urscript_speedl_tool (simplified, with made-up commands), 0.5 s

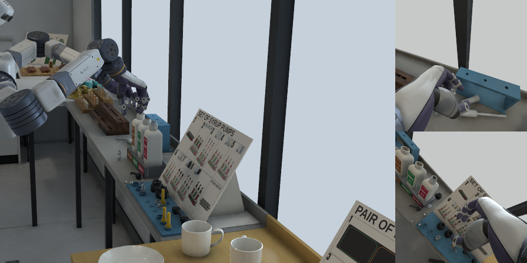R -196 368 1671, 2 100 2, 80 -2 60, 38, tips 15 21 125, 23 73 125, 7 73 125, -10 40 66, -21 39 59. L -271 479 2277, 48 83 -27, -46 -3 -89, 14, tips 15 -26 124, 16 -66 125, 6 -43 73, -10 -40 66, -21 -39 59. Base. Camera 659, 1 25 97, 100 -4 0

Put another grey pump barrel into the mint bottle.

right: speedl(in_tool([-0.092, -0.100, -0.036, 0.02, -0.02, 0.46]), a=5)
right: rq_move(155)
right: set_thumb([0.000, 0.000, 0.000])
right: set_index([0.000, 0.000, 0.000])
right: set_middle([0.000, 0.000, 0.000])
right: set_ring([0.000, 0.000, 0.000])
right: set_little([0.000, 0.000, 0.000])
left: speedl(in_tool([-0.021, -0.023, 0.069, 0.00, 0.02, 0.00]), a=5)
left: rq_move(214)
left: set_thumb([-0.001, -0.002, -0.001])
left: set_index([-0.001, 0.002, -0.001])
left: set_middle([0.000, 0.000, -0.001])
left: set_ring([0.000, 0.000, -0.001])
left: set_little([0.000, 0.000, -0.001])
set_base([0.000, 0.000, 0.000])
